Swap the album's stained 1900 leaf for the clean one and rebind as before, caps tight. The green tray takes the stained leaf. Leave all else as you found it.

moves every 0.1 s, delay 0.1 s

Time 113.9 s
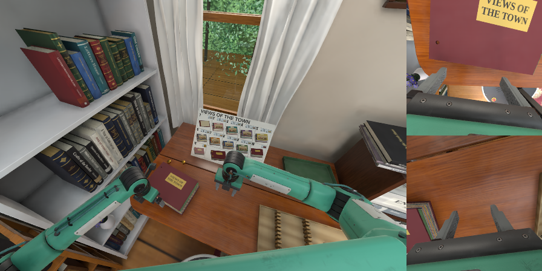C545 R533674329497600496592501462066e623625294 L446676324506599511587500451110e381633253 E494545

R549505469501497500493e531487475 L502487498498500501500
R549505469502497500500 L503486499498500501500
R549505469502498499493 L503486499498500501500
R549504470501498499500 L503486498497500502500
R546504471501498499500 L502486498497500502500
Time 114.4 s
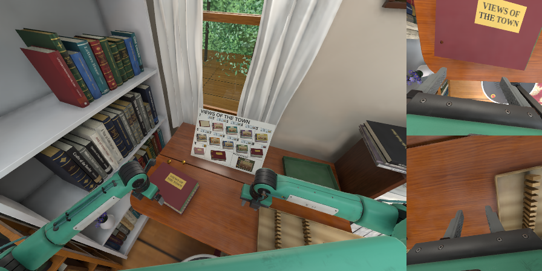C545 R558675313499600499594501467045e647612276 L446669323505599509587500451110e381632257 E494545

R529503482 L502492499
R511503493500499500500
hold
R500502500 L501501500
hold
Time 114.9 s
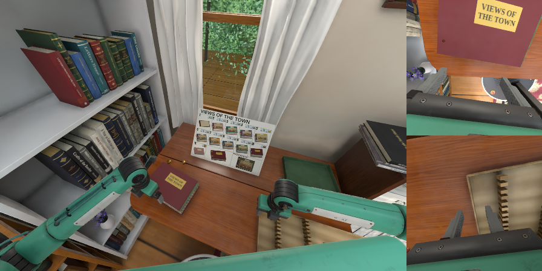C545 R570676305500600500595500469045e656600268 L446665323503600506587500451110e382631259 E494545

hold
R502503499
hold
R501503499
hold
